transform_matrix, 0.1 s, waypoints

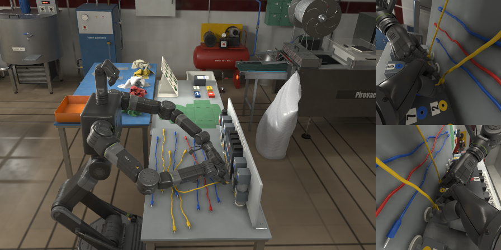R 653 -200 68, 63 0 -78, 1 100 0, 3, tips 15 34 124, 16 58 126, 7 45 63, -10 43 55, -22 42 51. L 655 -89 52, 63 0 -78, 0 100 0, 2, tips 17 -34 124, 16 -59 126, 6 -45 63, -10 -44 56, -22 -42 51. Base. Camera 359 -1601 1181, 5 88 -48, 100 -5 3
right matrix: -0.777 0.009 0.629 0.653 0.009 1.000 -0.004 -0.200 -0.629 0.002 -0.777 0.068; gripper: 0.003; thumb: 0.015 0.034 0.124; index: 0.016 0.058 0.126; middle: 0.007 0.045 0.063; ring: -0.010 0.043 0.055; little: -0.022 0.042 0.051
left matrix: -0.779 0.002 0.627 0.655 0.004 1.000 0.001 -0.089 -0.627 0.004 -0.779 0.052; gripper: 0.002; thumb: 0.017 -0.034 0.124; index: 0.016 -0.059 0.126; middle: 0.006 -0.045 0.063; ring: -0.010 -0.044 0.056; little: -0.022 -0.042 0.051
base: 0.000 0.000 0.000

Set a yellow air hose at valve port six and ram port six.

right matrix: -0.753 0.022 0.658 0.663 0.019 1.000 -0.011 -0.200 -0.658 0.004 -0.753 0.066; gripper: 0.000; thumb: 0.017 0.049 0.119; index: 0.019 0.043 0.120; middle: 0.007 0.045 0.062
left matrix: -0.748 0.046 0.663 0.665 0.038 0.999 -0.026 -0.092 -0.663 0.006 -0.748 0.050; gripper: 0.000; thumb: 0.018 -0.050 0.118; index: 0.018 -0.043 0.120; middle: 0.006 -0.045 0.062; ring: -0.010 -0.043 0.055; little: -0.021 -0.041 0.051
